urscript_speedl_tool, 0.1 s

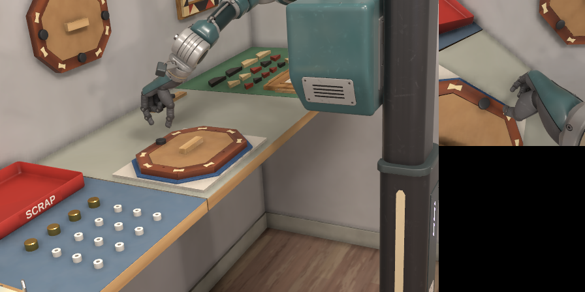R -202 509 1458, -3 100 1, -87 -3 50, 22, tips 15 21 124, 15 73 125, 7 44 74, -10 40 66, -21 39 59. Base. Camera 577, -4 38 93, 100 9 0

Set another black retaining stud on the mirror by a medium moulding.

speedl(in_tool([-0.236, 0.151, 0.000, 0.00, 0.00, 0.00]), a=5)
rq_move(195)
set_thumb([0.000, 0.000, 0.000])
set_index([0.000, 0.000, 0.000])
set_middle([0.000, 0.000, 0.000])
set_ring([0.000, 0.000, 0.000])
set_little([0.000, 0.000, 0.000])
set_base([0.000, 0.000, 0.00])
